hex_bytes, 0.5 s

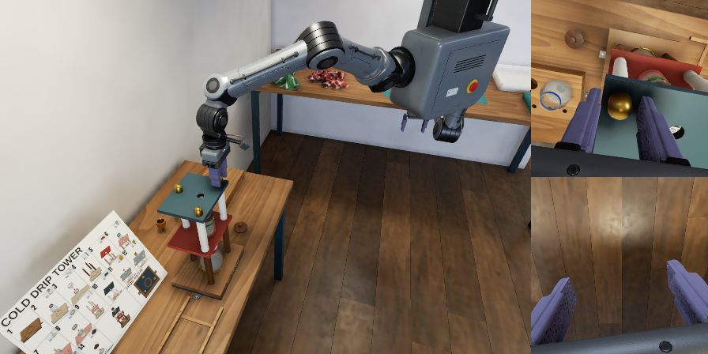R 787 972 1630, 0 100 0, -99 0 14, 94. L -150 669 839, 0 100 0, -30 0 -95, 38. Base. Camera 1763, -1 62 78, 100 1 0

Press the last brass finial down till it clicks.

8008008008008008000008048126D7800800800977800800800
